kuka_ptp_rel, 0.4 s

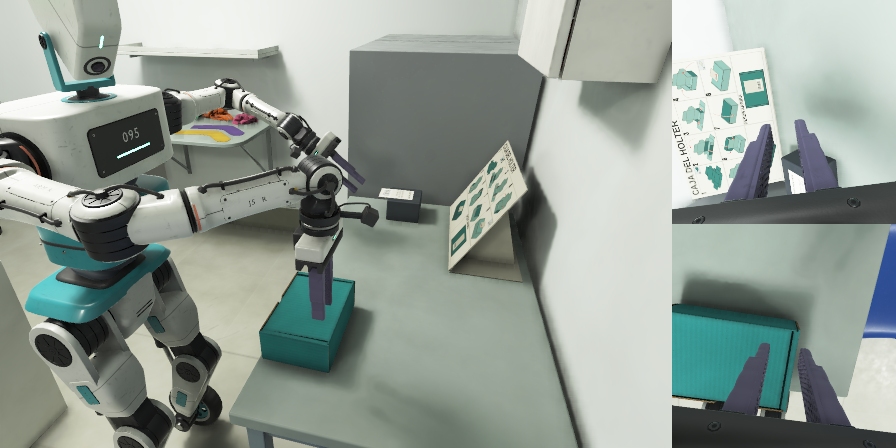R joints 87 14 -82 56 84 -94 42, 591 -112 152, 0 0 -100, -1 -100 0, 34. L joints 80 90 -92 119 45 -37 -38, 539 422 180, 79 -1 -61, -61 -1 -79, 26. Torso joints 376. Base. Camera 777 -693 650, -23 85 -47, 97 26 0

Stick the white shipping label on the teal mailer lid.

R: PTP_REL {A1 -0.01, A2 0.05, A3 0.00, A4 0.06, A5 0.01, A6 0.01, A7 0.01}
L: PTP_REL {A1 -1.44, A2 5.28, A3 -9.68, A4 -12.48, A5 -24.24, A6 24.06, A7 17.47}
